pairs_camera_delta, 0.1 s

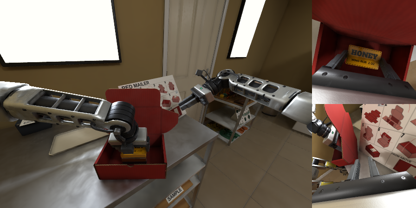R 120 8 476, -81 54 21, -4 -42 91, 25. L -86 173 406, -1 68 74, 100 -1 1, 94. Base. Camera 1258, 0 -90 -43

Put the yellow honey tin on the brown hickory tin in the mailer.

R: position x=+0 y=+0 z=+0 | L: position x=-1 y=+6 z=+3 rotation rx=+0.0 ry=+0.1 rz=+0.0 grip=-9
